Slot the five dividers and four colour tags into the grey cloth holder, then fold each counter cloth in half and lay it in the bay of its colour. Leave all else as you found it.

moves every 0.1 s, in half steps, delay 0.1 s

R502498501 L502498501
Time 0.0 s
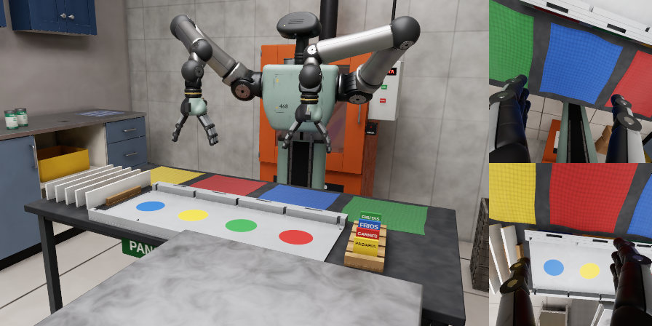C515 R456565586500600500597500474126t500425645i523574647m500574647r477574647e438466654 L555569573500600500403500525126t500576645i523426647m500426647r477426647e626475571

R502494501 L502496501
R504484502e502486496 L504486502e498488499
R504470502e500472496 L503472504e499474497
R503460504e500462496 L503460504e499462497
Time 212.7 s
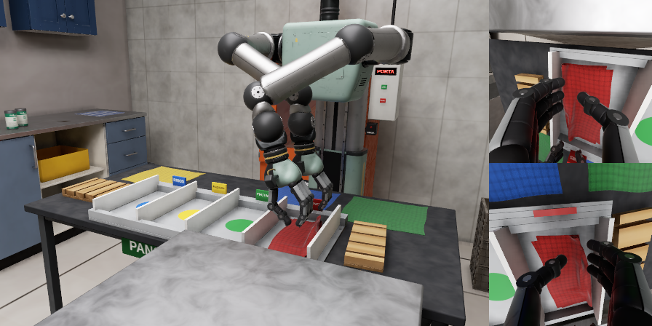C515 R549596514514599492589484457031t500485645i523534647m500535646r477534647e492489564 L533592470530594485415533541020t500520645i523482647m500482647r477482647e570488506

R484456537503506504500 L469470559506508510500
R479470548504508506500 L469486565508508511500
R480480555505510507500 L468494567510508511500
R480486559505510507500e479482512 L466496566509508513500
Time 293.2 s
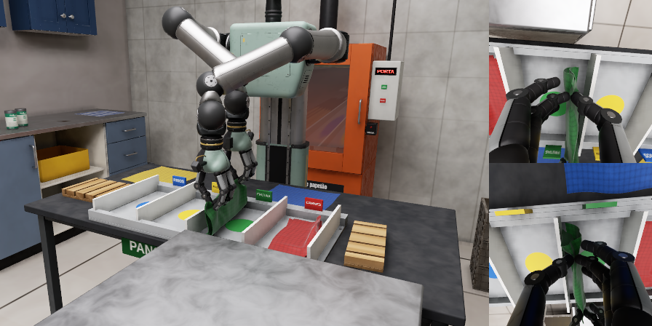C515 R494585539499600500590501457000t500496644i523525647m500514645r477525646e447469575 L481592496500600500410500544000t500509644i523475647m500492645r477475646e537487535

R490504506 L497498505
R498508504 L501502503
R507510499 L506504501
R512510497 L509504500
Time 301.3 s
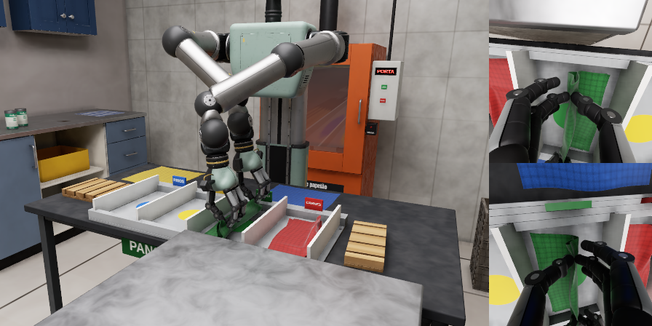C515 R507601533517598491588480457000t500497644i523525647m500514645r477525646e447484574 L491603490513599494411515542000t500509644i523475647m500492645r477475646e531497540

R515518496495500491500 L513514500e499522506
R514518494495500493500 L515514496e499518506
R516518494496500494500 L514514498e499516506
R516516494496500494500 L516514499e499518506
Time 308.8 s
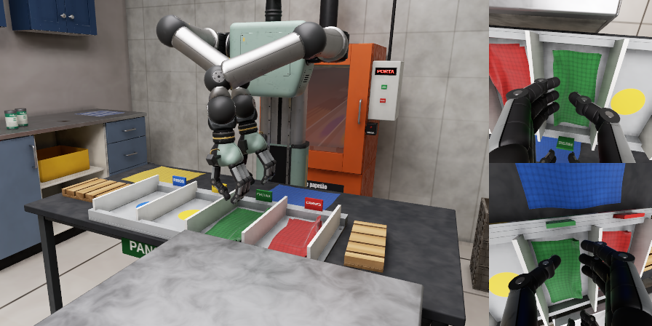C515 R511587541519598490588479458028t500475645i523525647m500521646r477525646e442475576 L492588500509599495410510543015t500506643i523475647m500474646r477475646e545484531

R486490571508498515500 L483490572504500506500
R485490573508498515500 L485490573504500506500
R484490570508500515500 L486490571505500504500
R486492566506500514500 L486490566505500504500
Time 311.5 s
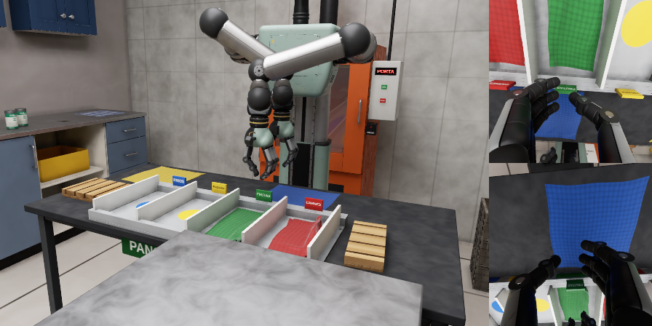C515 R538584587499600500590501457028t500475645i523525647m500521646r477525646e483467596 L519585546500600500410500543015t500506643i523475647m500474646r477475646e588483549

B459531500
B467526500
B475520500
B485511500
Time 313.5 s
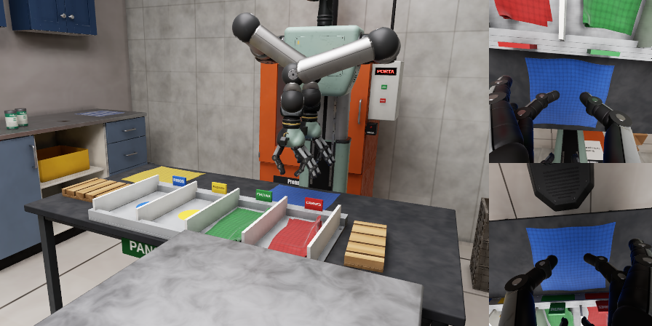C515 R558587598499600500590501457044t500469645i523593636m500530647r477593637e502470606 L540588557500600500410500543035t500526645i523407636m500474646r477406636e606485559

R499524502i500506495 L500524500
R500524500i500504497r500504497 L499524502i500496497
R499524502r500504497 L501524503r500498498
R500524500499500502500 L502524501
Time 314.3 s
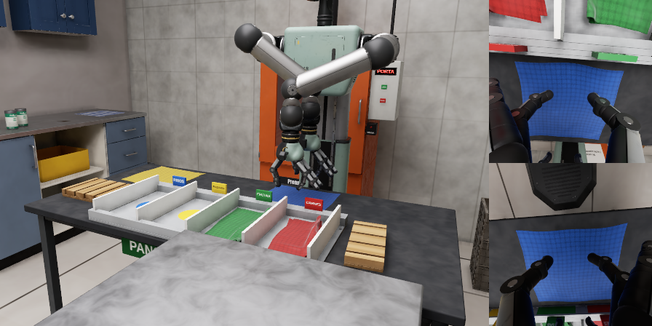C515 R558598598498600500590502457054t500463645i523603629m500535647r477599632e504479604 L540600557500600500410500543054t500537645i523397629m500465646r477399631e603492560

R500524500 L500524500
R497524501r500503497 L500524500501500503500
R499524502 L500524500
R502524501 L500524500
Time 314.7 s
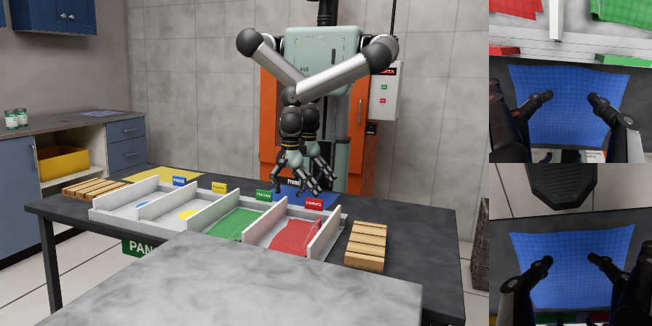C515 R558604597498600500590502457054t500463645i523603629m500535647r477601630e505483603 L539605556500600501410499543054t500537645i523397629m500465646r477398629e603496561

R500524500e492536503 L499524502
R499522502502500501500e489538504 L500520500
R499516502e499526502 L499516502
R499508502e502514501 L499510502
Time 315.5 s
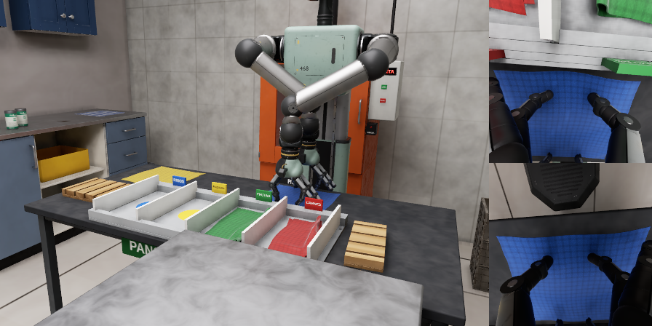C515 R558611597498600501590502457054t500463645i523603629m500535647r477603629e504491604 L539612556499600501410499543054t500537645i523397629m500465646r477398629e601500563

hold
R502502501 L501502503
R504506502 L503506504
R504508502 L503508504
R502508501497500501500e496520503 L504508502
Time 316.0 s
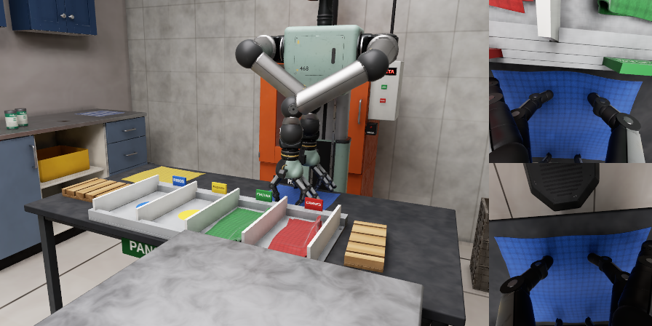C515 R558612597498600501590502457054t500463645i523603629m500535647r477603629e505492604 L539613556499600501410499543054t500537645i523397629m500465646r477398629e601501563

R501508503e491526505 L504508502
R501508503e491522505 L503508504
Re496514503
hold
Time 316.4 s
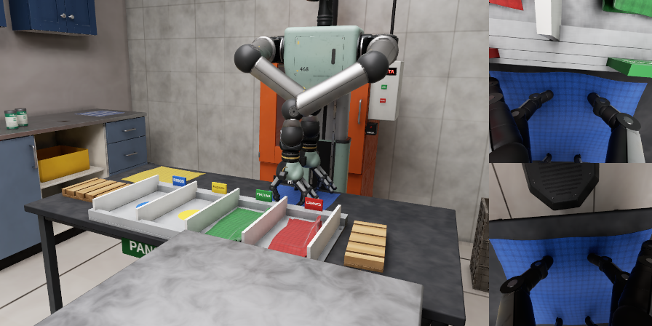C515 R558613597498600500590502457054t500463645i523603629m500534646r477603629e503496604 L540615556499600500410499543054t500537645i523397629m500465646r477398629e601502563

hold
Rt500504500m500497501 Lt500497500m500503501
Rt500505500m500496501 Lt500495500m500504501
Rt500505500m500496501 Lm500505500
Rt500506499m500491499r500499501 Lt500496500m500505500
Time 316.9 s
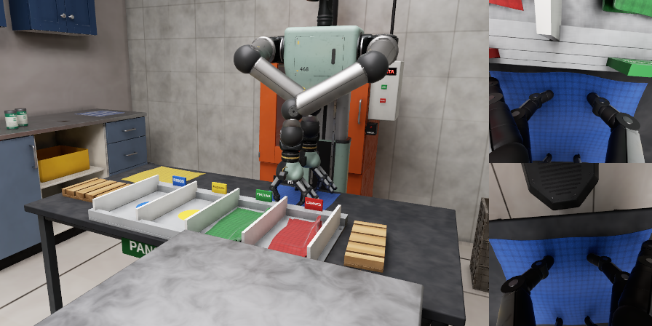C515 R559613597498600500590501457049t500466645i523603629m500533646r477603629e503496605 L540615556500600500410500543051t500534645i523397629m500466647r477398629e601502563

Rt500519495i500497503m500471491r500495504 Lt500494499m500509499
Rt500530489i500494505m500455480r500494505 Lt500482495i500504503m500529492r500504503
Rt500527490i500494505m500463483r500494505 Lt500471489i500506505m500544481r500506505
Rt500488503i500503497m500522508r500504497 Lt500474490i500506505m500537483r500506505
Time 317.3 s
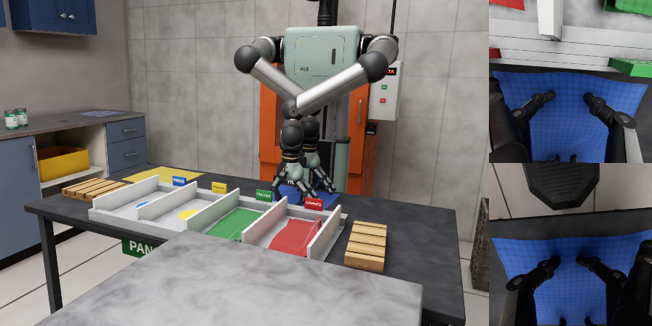C515 R558614597498600500590502457008t500481641i523600632m500507639r477599632e503497605 L540615556500600500410500543034t500527644i523399630m500475645r477399630e601502563

Lt500513504i500497497m500479508r500496497
hold
Rt500490503 Li500495496m500474509
Rt500494502m500510502
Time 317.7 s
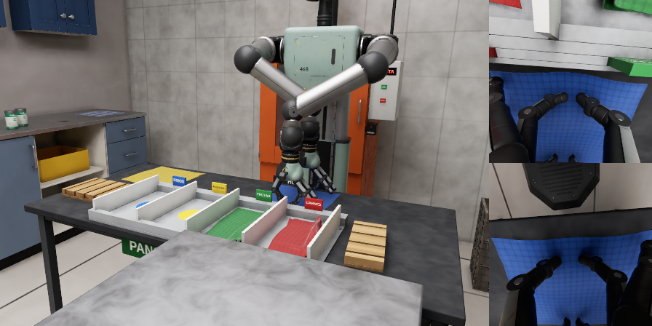C515 R558614597498600500590502457029t500474643i523602629m500521645r477602630e503496604 L540615556499600501410499543021t500521643i523400631m500482645r477399631e601502563

Rm500509502 Lt500504501m500491502
Rt500496500m500509502 Lt500504500m500492501
R499498502t500496500m500509502 L502498501t500504500m500491501
Rm500510502 L502498501m500491501
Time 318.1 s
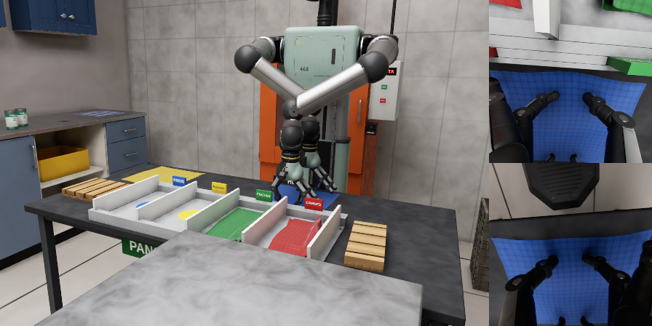C515 R558613597498600500590502457038t500471645i523603629m500526646r477603629e503496604 L540615556499600501410499543038t500530645i523397629m500474646r477398629e601502563

R502500501 Lt500501500m500492501
Rt500501500 Lt500499500
Rt500501500
Lm500497501
Rt500497500m500510501 Lt500504500m500493501
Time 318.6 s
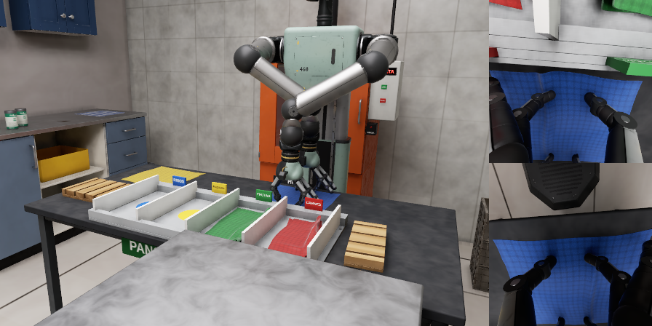C515 R558613597498600500590502457043t500469645i523603629m500530647r477603629e503496604 L540615556499600501410499543045t500531645i523397629m500469646r477398629e601502563

R502494501t500494500m500514500 L502494501t500507500m500489501
R504490500t500491500m500518500 L504490502t500509500m500486500
R508492497m500509499 L507492499m500488499
R512496497m500499500 L512496497m500496499
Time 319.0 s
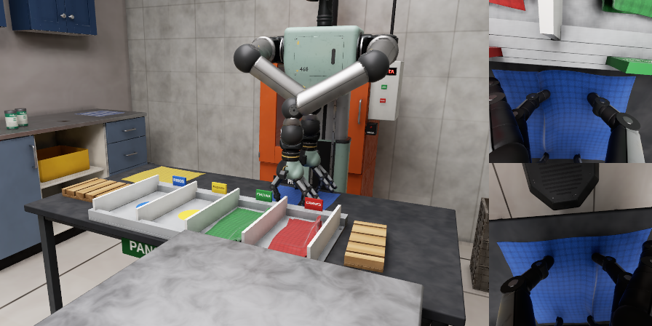C515 R559612597498600500590502457063t500463645i523603629m500544647r477603629e503496604 L540614556500600501410499543062t500537645i523397629m500458647r477398629e602501562

R512498497t500498500m500494500 L516498494m500504500
R510500498 L513498495m500506500
R504502500 L507500499m500505500
R502506501 L502504501
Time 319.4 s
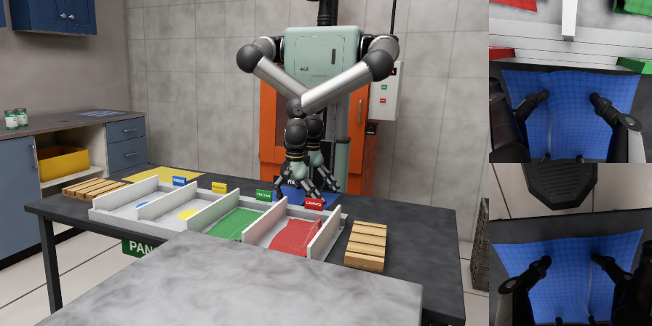C515 R561612596498600500590502457061t500460645i523603629m500540647r477603629e505496604 L543614555499600501410499543063t500540645i523397629m500459647r477398629e604501561

R499506502m500499500 L499506502
R499506502 L498506504
R499504502 L501504503
R499506502 L501506503m500502500
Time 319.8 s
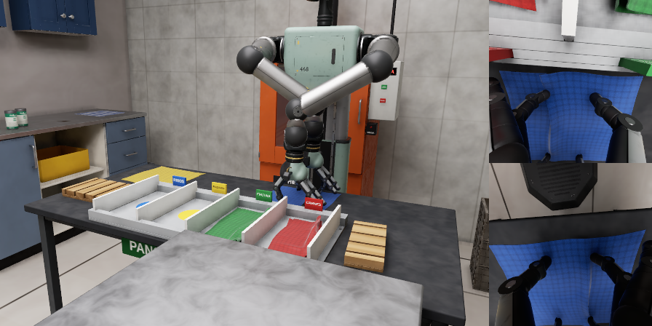C515 R561613596498600500590502457061t500460645i523603629m500539646r477603629e506497604 L543615555500600500410499543063t500540645i523397629m500460646r477398629e604501561

hold
Lm500502501
Lm500503501
hold
Rt500502500m500498501 Lt500498500
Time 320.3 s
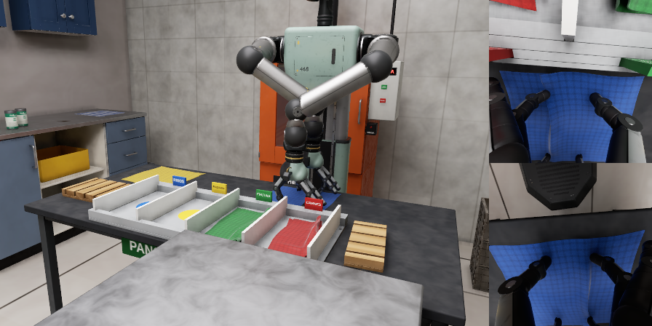C515 R561614595498600500590501457060t500460645i523603629m500538646r477603629e505497604 L543615555500600500410500543062t500540645i523397629m500460646r477398629e604501562

Rt500505500m500495501 Lt500495500m500505501
hold
Rt500505500 Lt500495500
Rt500505500m500495500 Lt500495500m500505500
Rt500505500 Lt500495500
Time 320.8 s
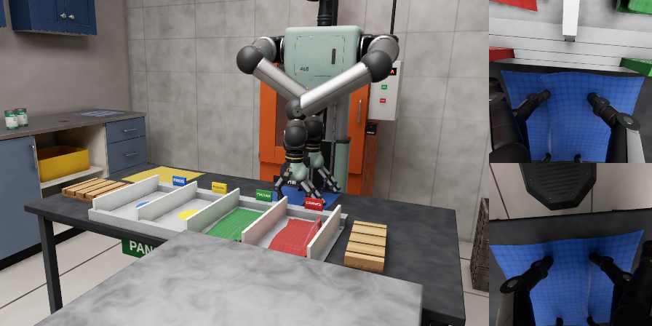C515 R562613595499600499590501457055t500464645i523603629m500537646r477603629e505497604 L543615555500600500410500543057t500536645i523397629m500461646r477398629e603501562

Rt500505500 Lt500495500
Rt500505500m500499500 Lt500495500m500500501
Rt500505500 Lt500495500
Rt500505500m500500501 Lt500495500
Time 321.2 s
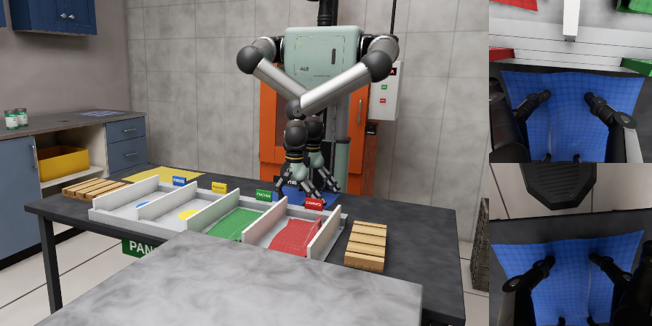C515 R562613595498600500590501457053t500467645i523603629m500538646r477603629e505497604 L543615554500600500410500543052t500531645i523397629m500461646r477398629e603501562

Rt500505500 Lt500495500
Rt500506499m500499500 Lt500495500
Lt500495500m500501500
Rt500506500 Lt500495500
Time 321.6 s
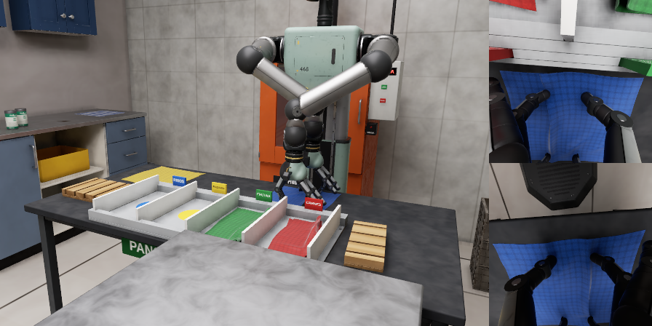C515 R561613596498600500590502457052t500469645i523603629m500539646r477603629e505497604 L543615555500600500410500543048t500525645i523397629m500460646r477398629e603501562

Rt500502499m500497500 Lt500495500
Rt500510497i500496503m500484498r500498502 Lt500495500m500500501
Rt500518494i500494505m500471494r500495504 Lt500495500
Rt500521493i500494505m500465491r500492506 Lt500494500
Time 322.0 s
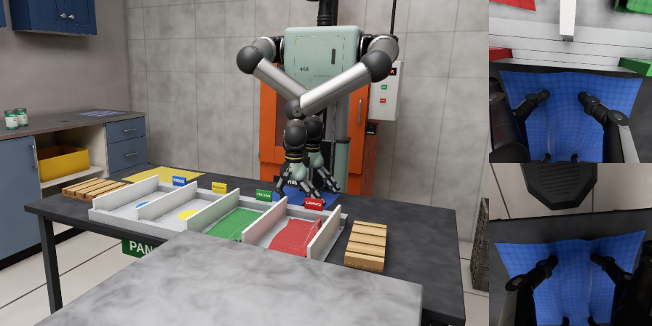C515 R561613596498600500590502457048t500472644i523602630m500538646r477602630e505497604 L543615555500600500410500543044t500520645i523397629m500459646r477398629e603501562

Rt500519494i500494505m500472491r500494505 Lt500494500
Rt500516495i500494505m500483494r500494505 Lt500494500
Rt500513497i500493505m500490497r500493505 Lt500494499
Rt500513497i500493504m500488497r500494504 Lt500494499
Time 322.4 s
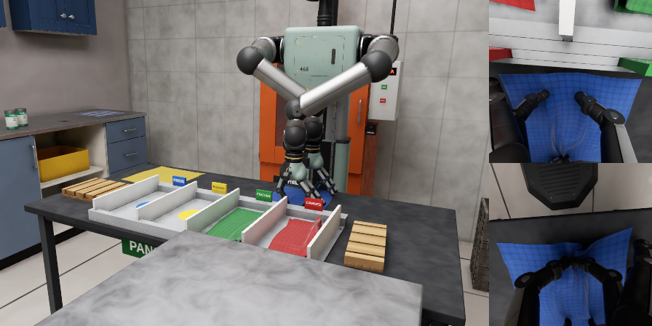C515 R561614596498600500590502457000t500492639i523594636m500507639r477595636e506497604 L543615555500600500410500543039t500515645i523397629m500459646r477398629e604501562

Rt500513496i500493504m500487495 Lt500494499
Rt500514495i500493504m500485494r500496503 Lt500495500
Rt500515493i500493504m500483492r500495503 Lt500496500
Rt500515493i500493504m500482492r500497502 Lt500496500
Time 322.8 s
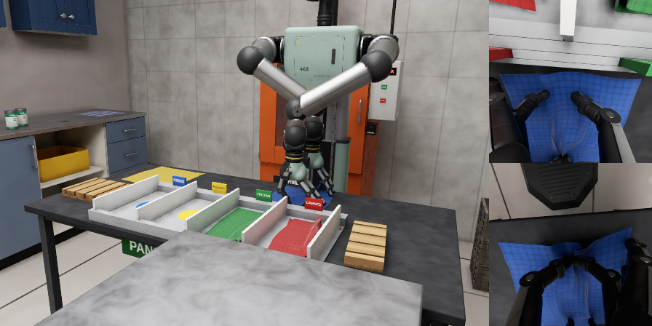C515 R561614596498600500590502457000t500494642i523585642m500509642r477588641e506497604 L543615555500600500410500543032t500508645i523397629m500459646r477398629e603501562

Ri500494503m500481491r500500499 Lt500495500
Rr500500499 Lt500495500
Rt500515492m500480490r500499501 Lt500499499m500504500
Rr500495503 Lt500492495i500502502m500518497r500502502
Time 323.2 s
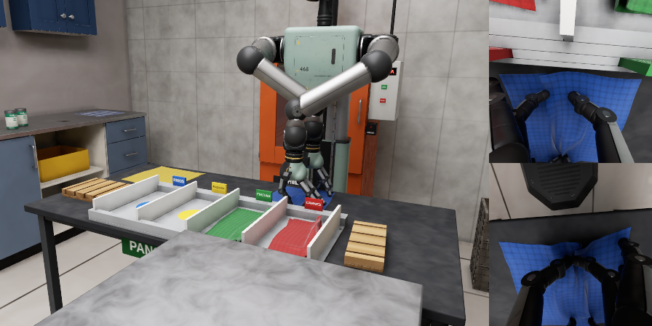C515 R561614596498600500590502457000t500495642i523579645m500509642r477585642e506497604 L543615555500600500410500543027t500504645i523397629m500459646r477398629e603501562

Rr500496502 Lt500485491i500505504m500530494r500505504
Rr500501499 Lt500483490i500508506m500534491r500508507
Rr500500499 Lt500485492i500506505m500527492
Rr500498501 Li500506505m500520493r500506505
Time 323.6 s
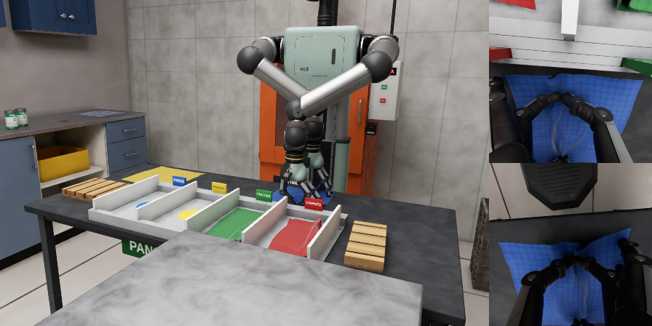C515 R561614595498600500590502457000t500496642i523579645m500509643r477582644e506497604 L543616555500600500410500543000t500494639i523403634m500479643r477402633e604502562

Rt500512494m500479489 Lt500491495i500507505r500506505
Rr500496502 Lt500491495i500506504m500519493
Rt500513494m500478489r500498501
Li500504502m500520492r500503502
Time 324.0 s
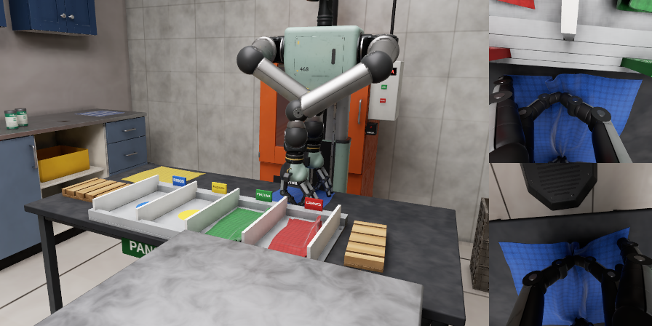C515 R561614596498600500590502457000t500498641i523578645m500510643r477579645e506497604 L543616555499600501410499543000t500492639i523411640m500481644r477410639e604502562

Rr500499500 Li500505503
Rt500513493m500477488 Li500505503m500521492
Rr500499500 Li500505502
Li500503501
Li500502501
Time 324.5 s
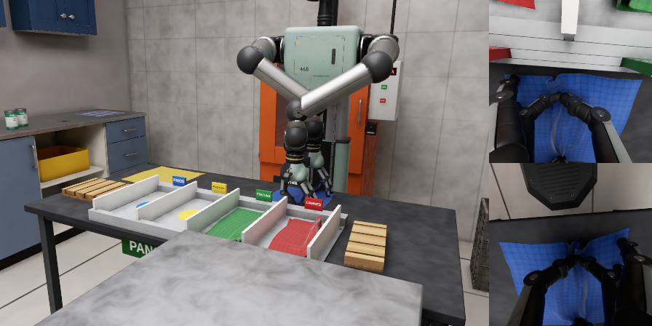C515 R561613596498600500590502457000t500499641i523578645m500510644r477578645e506497604 L543616555499600501410499543000t500492640i523418643m500481644r477413641e604502562

Li500504502m500521491
hold
Li500503501
Li500503501
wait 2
R496498503 L499494502
R496492503 L499488502
R497488501 L502484501
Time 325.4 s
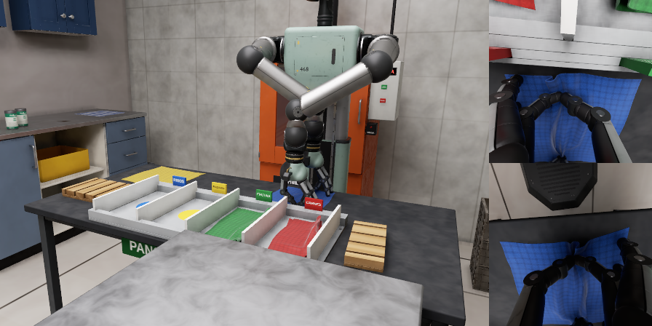C515 R561613596498600500590502457000t500499641i523578645m500510644r477578645e505496604 L543615555499600501410499543000t500492640i523422645m500481644r477413641e604501561

R499484502m500476488 L501482503
R501482503 L501482503t500509505i500476484m500498502r500485488
R501484503m500476487 L501484503m500500502
Rt500494503i500524484m500504502r500525484 L501490503i500481487m500501502
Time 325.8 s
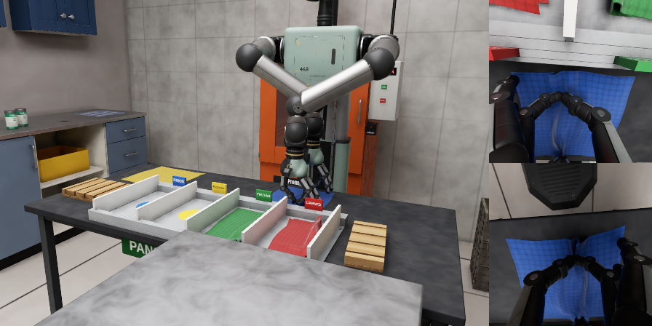C515 R561610596498600500590502457000t500498642i523578645m500510644r477578645e505495604 L543611555499600501410499543000t500495642i523410638m500480645r477406636e605499561

Rt500496503m500500502 Lt500509502m500503501
Ri500519487m500499502 Lm500504500
Rm500497501 Lm500505500
Rm500495500 Lm500505500
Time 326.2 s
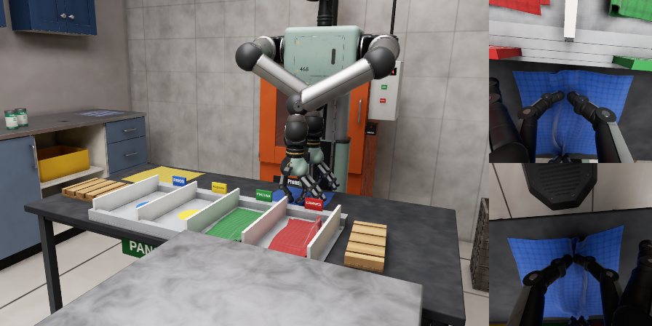C515 R561609596498600500590502457000t500494644i523602630m500511647r477601630e505494604 L543611555499600501410499543003t500504644i523398629m500483646r477398629e605499561

Rm500494500 Lm500504500
Rt500501500m500497499 Lm500505500
Rt500502499m500495497 Lt500508500m500501500
Rt500489501m500508499 L502498501t500511500m500496500
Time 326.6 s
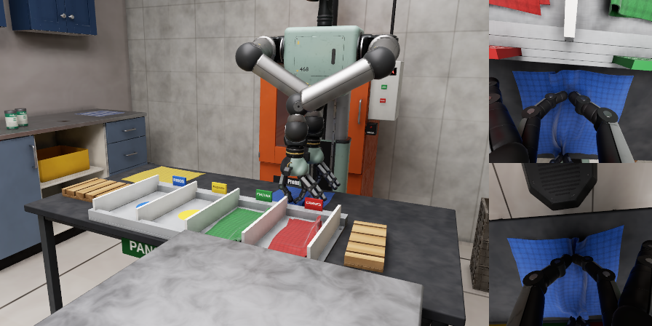C515 R561609596498600500590502457000t500493645i523603629m500508647r477602629e505494604 L543611555499600501410499543000t500506645i523398629m500489647r477398629e605499561

Rt500470502m500528501 Lt500513500m500492500
Rt500466501m500537500 Lt500513500m500490500
Rt500467499m500530500 L502498501t500513500m500489500
Lt500513500m500488500
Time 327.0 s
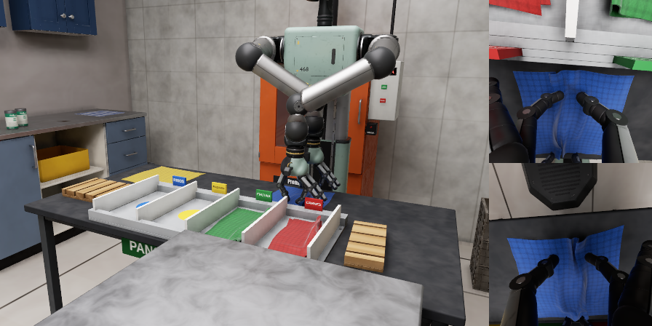C515 R561609596498600500590502457051t500468647i523603629m500536648r477602629e505494604 L543611555499600501410499543022t500520645i523398629m500481646r477398629e605499561

Rt500488498 L502498501t500513500m500488500
Rm500502499 Lt500513500m500488500
L502498501t500512500m500489500
L504498502t500512500m500489500
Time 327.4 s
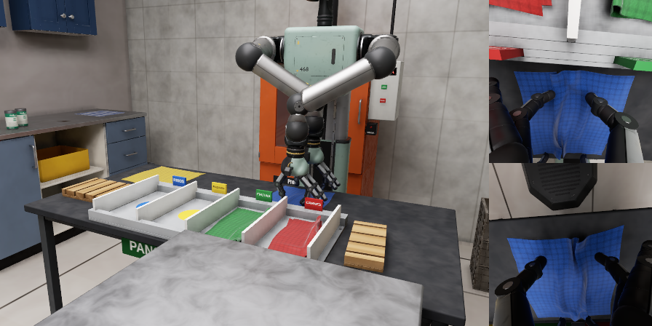C515 R561609596498600500590502457076t500452645i523603629m500546647r477602629e505494604 L544611554499600501410499543051t500535645i523398629m500466647r477398629e606499560

L504498502498500499500t500512500m500488500
Lt500509500
Lm500495500
R499498502 L502500501
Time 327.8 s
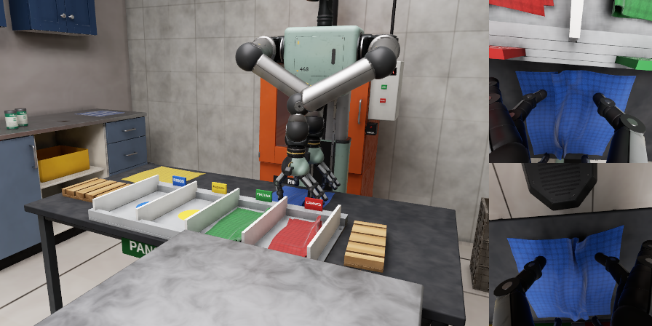C515 R561609596498600500590502457077t500451645i523603629m500547646r477602629e505494604 L544611554500600500410500543075t500546645i523398629m500454647r477398629e606499560

hold
R499498502499502497500 L502498501
L502498501
R501498503500500500500 L502498501
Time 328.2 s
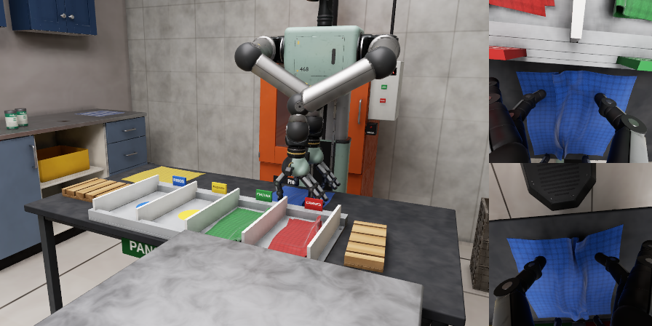C515 R561609596499600500590501456077t500451645i523603629m500547646r477602629e504494604 L544611554500600500410500543077t500548645i523398629m500453647r477398629e606499560

hold
L504498502
R499500502
R499504502 L501504503
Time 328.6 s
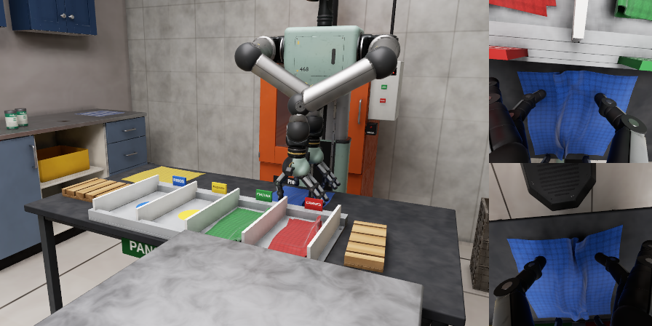C515 R561609596498600500590502457077t500451645i523603629m500547646r477602629e504494604 L545611554500600500410500543077t500548645i523398629m500453647r477398629e606499560

R499508502 L499508502
R501510503 L499508502
R501510503 L501508503
R501508503 L501510503
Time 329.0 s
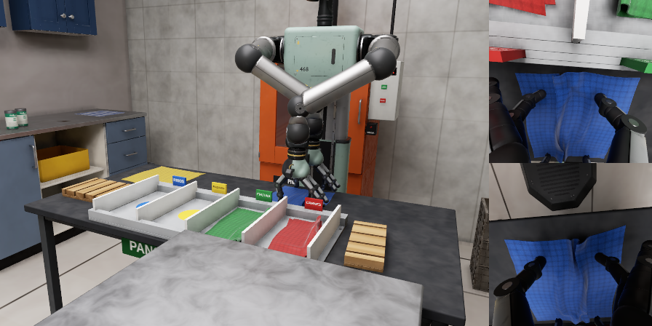C515 R561611596498600500590502457077t500451645i523603629m500547646r477602629e504496604 L545612554500600500410500543077t500548645i523398629m500453647r477398629e606499560

R499508502 L501510503
R499510502 L501508503
R499508502 L502506501
hold
